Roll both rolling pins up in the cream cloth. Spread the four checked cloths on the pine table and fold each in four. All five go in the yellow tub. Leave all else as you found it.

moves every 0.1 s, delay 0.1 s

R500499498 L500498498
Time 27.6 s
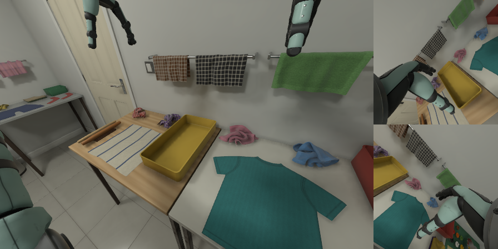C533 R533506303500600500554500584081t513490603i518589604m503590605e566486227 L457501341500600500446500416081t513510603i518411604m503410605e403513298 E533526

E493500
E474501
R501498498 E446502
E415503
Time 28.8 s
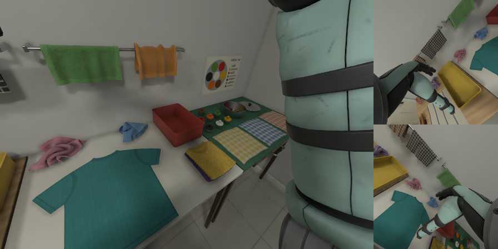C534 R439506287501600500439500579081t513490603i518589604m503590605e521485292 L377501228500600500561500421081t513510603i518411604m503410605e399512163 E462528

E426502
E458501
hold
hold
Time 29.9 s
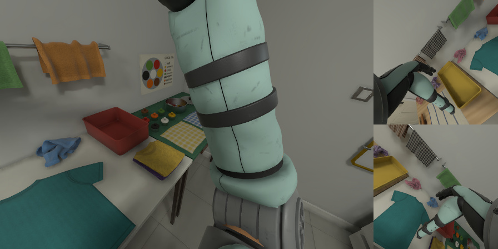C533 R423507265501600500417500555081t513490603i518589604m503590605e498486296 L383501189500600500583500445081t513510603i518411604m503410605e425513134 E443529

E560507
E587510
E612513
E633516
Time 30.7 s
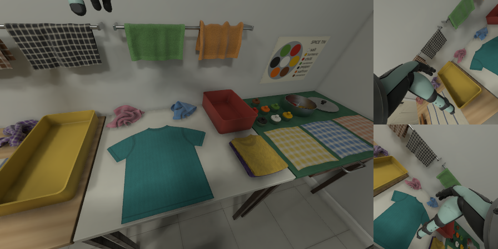C543 R476503309500600500487500599081t513490603i518589604m503590605e550482273 L393497289500600500513500401081t513510603i518411604m503410605e380509221 E492534

E664520
E654519
E638517
E617514
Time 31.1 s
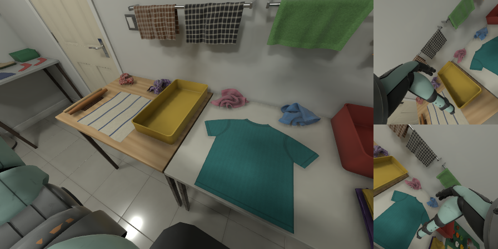C546 R535501304500600499556500583081t513490603i518589604m503590605e567480228 L460496344500600500444500417081t513510603i518411604m503410605e405508302 E534540

E592511
E564508
E536504
hold
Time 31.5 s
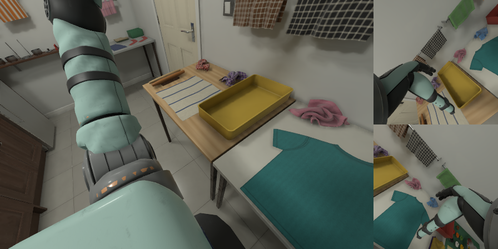C546 R563501282500600500585500553081t513490603i518589604m503590605e560480200 L510496350500600500415500447081t513510603i518411604m503410605e443507334 E558542

hold
hold
hold
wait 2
B499501500
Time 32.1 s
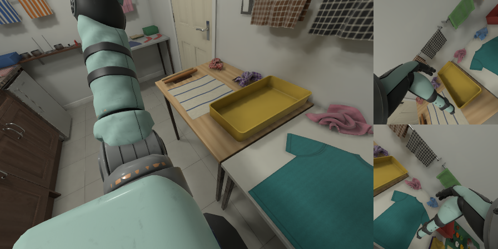C546 R567501276500600500589500545081t513490603i518589604m503590605e557480195 L521496348500600500411500455081t513510603i518411604m503410605e452507338 E563543

B496510500
B490523500
B484536500
B480544500
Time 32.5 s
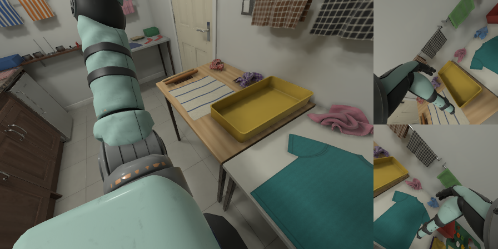C546 R567501276499600500589501545081t513490603i518589604m503590605e555480197 L520495348499600500411499455081t513510603i518411604m503410605e450508341 E563543

B479545500
B481540500
B486529500
B493515500
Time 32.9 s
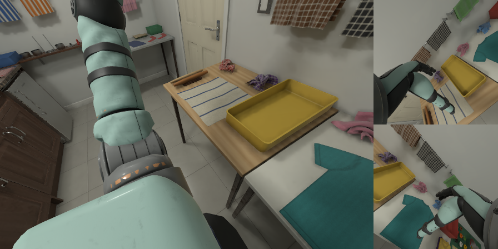C546 R567501277501600499589500545081t513490603i518589604m503590605e559480193 L520496348501600499411500455081t513510603i518411604m503410605e455508337 E563543

B499505500
B501505500
B500512500
B500519500
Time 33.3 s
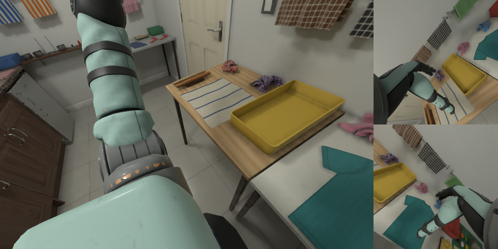C546 R568501276499600500589501545081t513490603i518589604m503590605e557481195 L522495347499600500411500455081t513510603i518411604m503410605e452507339 E563543

L488501509 B500525500
B499531500
B499537500
B500541500
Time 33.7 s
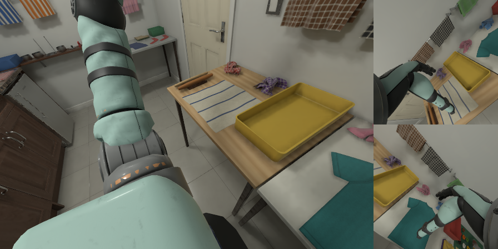C546 R567501277500600499589500545081t513490603i518589604m503590605e557480195 L520496348500600500411500455081t513510603i518411604m503410605e453508338 E563543

B500546500
B499550500
B499554501
B499558501
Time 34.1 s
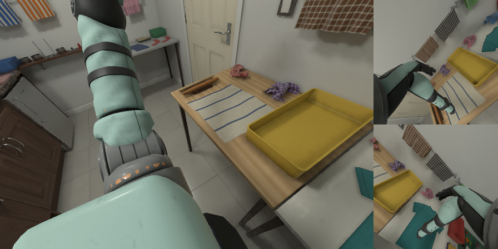C546 R567501277499600500589501545081t513490603i518589604m503590605e556480196 L521496348500600500411500455081t513510603i518411604m503410605e452507339 E563543

B499562500
B499564500
B499566500
B499567500
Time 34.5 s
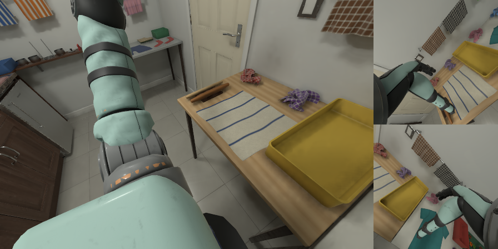C546 R567501277500600500589500545081t513490603i518589604m503590605e557480195 L521496348500600500411500455081t513510603i518411604m503410605e453508339 E563543

B499568500
B499569501
B499569501
B499568500
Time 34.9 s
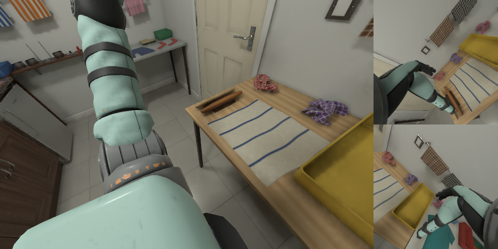C546 R567501277500600500589500545081t513490603i518589604m503590605e557480195 L521496348500600500411500455081t513510603i518411604m503410605e452507338 E563543

B499567500
B499565500
B499563500
R500499497 B499560500
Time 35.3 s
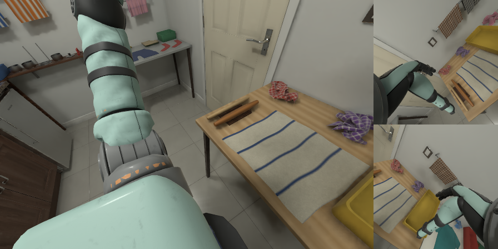C546 R567501276500600499589500545081t513490603i518589604m503590605e558480194 L521496348500600500411500455081t513510603i518411604m503410605e453507338 E563543

B499557501
B499553501
B499549500
B500545500
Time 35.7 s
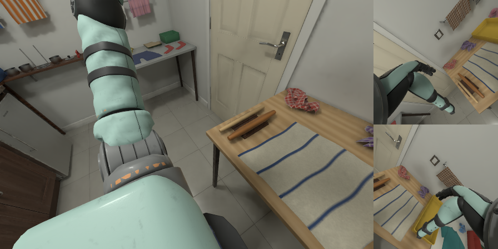C546 R567501276500600499589500545081t513490603i518589604m503590605e558480194 L521496348500600500411500455081t513510603i518411604m503410605e453507338 E563543

B500540500
B499534500
B499529500
B500524500
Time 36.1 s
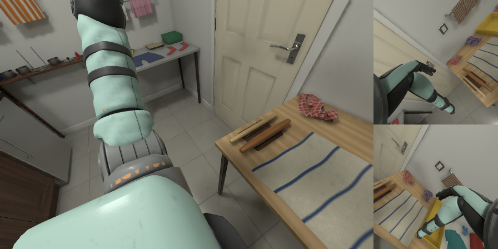C546 R567501276500600499589500545081t513490603i518589604m503590605e558480194 L521496348500600500411500455081t513510603i518411604m503410605e453507337 E563543

B500518500
B500511500
B500505500
hold
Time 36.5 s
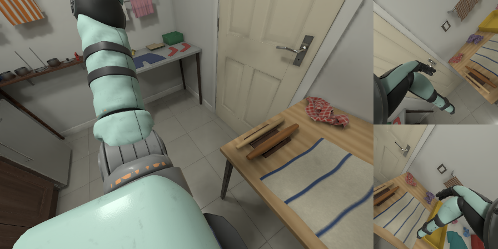C546 R567501276500600499589500545081t513490603i518589604m503590605e558480194 L521496348500600500411500455081t513510603i518411604m503410605e453507337 E563543

hold
hold
hold
hold
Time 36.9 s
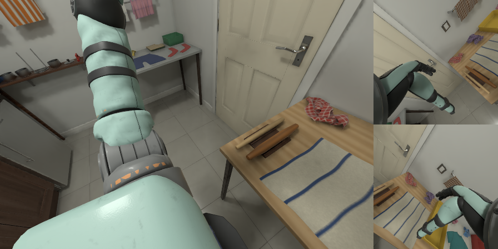C546 R567501276500600500589500545081t513490603i518589604m503590605e557480195 L521495348500600500411500455081t513510603i518411604m503410605e452507339 E563543

hold
hold
hold
E497500
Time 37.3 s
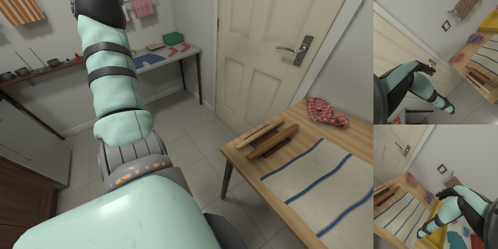C546 R567501277500600499589500545081t513490603i518589604m503590605e558480195 L521496348500600500411500455081t513510603i518411604m503410605e453507338 E563543

E480500
E451500
E417500
E387500
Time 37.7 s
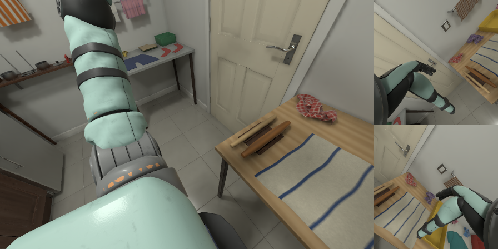C547 R563501282500600500585500552081t513490603i518589604m503590605e560480200 L511495350500600500415500448081t513510603i518411604m503410605e444507335 E558543

E367500
E359500
E364500
E381500
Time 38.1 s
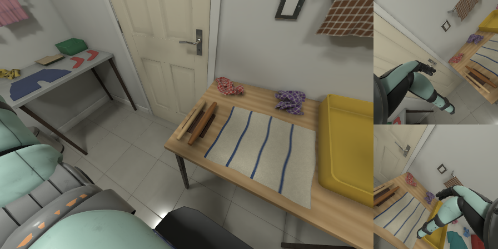C550 R527500308500600499546500589081t513490603i518589604m503590605e566479236 L448495340500600500453500412081t513510603i518411604m503410605e398506292 E527543

E409500
E444500
hold
hold
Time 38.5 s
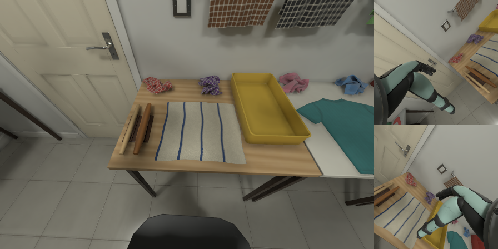C551 R491500313500600500504500600081t513490603i518589604m503590605e557479265 L405494308500600500496500400081t513510603i518411604m503410605e380506244 E502543

hold
hold
hold
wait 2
B507495500
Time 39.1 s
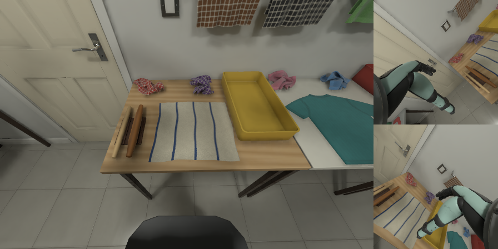C551 R488500313500600500501500600081t513490603i518589604m503590605e555479267 L403494305500600500499500400081t513510603i518411604m503410605e380506239 E500543

B519488499
B527483498
B527482498
B519488499
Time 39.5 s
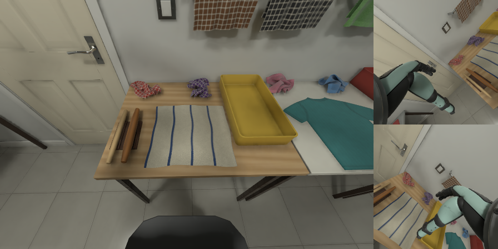C551 R488500313500600500501500600081t513490603i518589604m503590605e556479267 L403494305500600500499500400081t513510603i518411604m503410605e380506239 E500543

hold
hold
hold
hold
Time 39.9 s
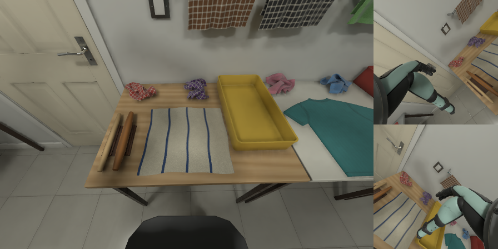C551 R487500311500600500501500600081t513490603i518589604m503590605e555479265 L402494303500600500499500400081t513510603i518411604m503410605e379506238 E500543

hold
hold
hold
hold
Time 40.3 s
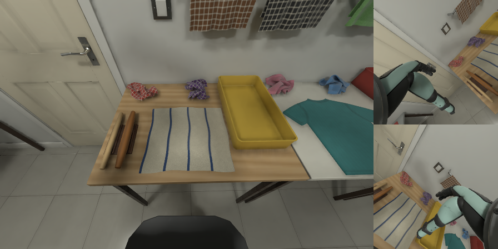C551 R488500314500600499501501600081t513490603i518589604m503590605e555479267 L403494305500600499499499400081t513510603i518411604m503410605e380506239 E500543

hold
hold
L500499498
L496503501499499499500
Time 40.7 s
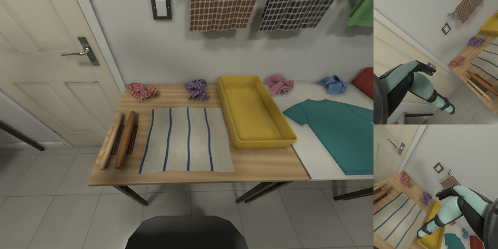C551 R487500313501600500501500600081t513490603i518589604m503590605e556479267 L402494304500600500499500400081t513510603i518411604m503410605e380506240 E500543

L485511501498498498500
R502499501 L471521500498497496500
L458533498497497494500
L452547498495498492500
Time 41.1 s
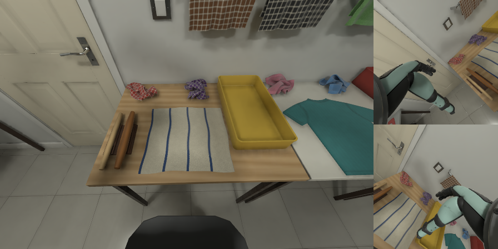C551 R488500313500600499501501600081t513490603i518589604m503590605e555479267 L392502305505600497502497400081t513510603i518411604m503410605e375511238 E500543

L454563501493500490500e477547492
L463580506492503488500e478558498
L479594513490508486500e483567504
Re499500501 L500603517490513485500e490573513
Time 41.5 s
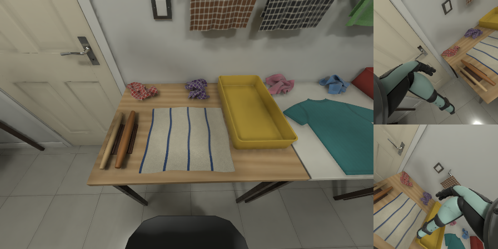C551 R488500313500600500501500600081t513490603i518589604m503590605e556479267 L375534307522596485498485401081t513510603i518411604m503410605e366533235 E500543

L526608521491519484500e500579522
L551601526495529487500e510571530
L560579529505539495500e517553537
L557556529515544501500e518535537
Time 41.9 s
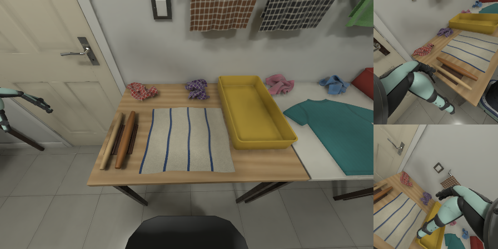C551 R488500313500600500501500600081t513490603i518589604m503590605e556479267 L389580317531588465458479412081t513510603i518411604m503410605e366565244 E500543

L555541526520545503500e519524535
L553534523521542503500e519518533
L550527520520538502500e519513530
L546522516518534502500e518510527
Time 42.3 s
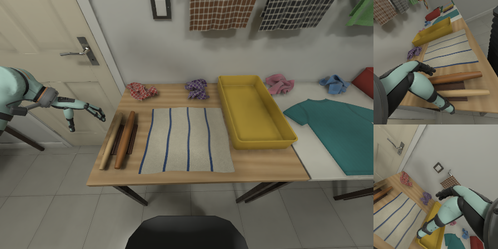C551 R488500313500600500501500600081t513490603i518589604m503590605e556479267 L413599328507597478411496454081t513510603i518411604m503410605e374577260 E500543

L539516512515528502500e516506523
L531511509512522501500e513504517
L521506505509515500500e509502512
L511502501505508500500
